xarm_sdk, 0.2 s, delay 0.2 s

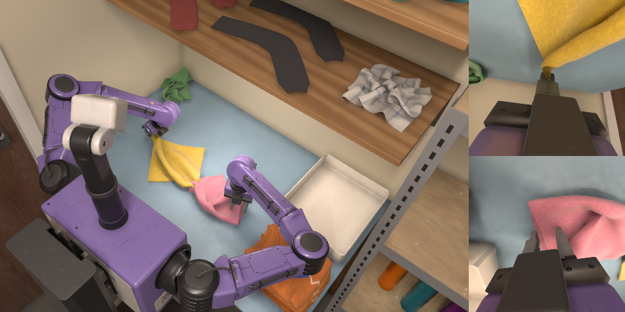R 447 -96 19, 0 0 -100, -36 93 -1, 36. L 489 374 50, 3 58 -82, -100 5 0, 3. Base. Camera -196 -507 1189, 53 37 -76, 61 -79 4
right.set_servo_cartesian([446.8, -96.3, 19.1, -179.7, 0.2, -158.7])
right.set_gripper_position(322)
left.set_servo_cartesian([488.9, 373.9, 50.3, 179.8, 35.3, -92.8])
left.set_gripper_position(31)
base.move(0.0, 0.0, 0.0)

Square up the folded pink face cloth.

right.set_servo_cartesian([446.0, -95.6, 16.4, -179.7, 0.2, -158.7])
right.set_gripper_position(276)
left.set_servo_cartesian([489.2, 374.0, 50.1, 179.8, 35.3, -92.9])
left.set_gripper_position(23)
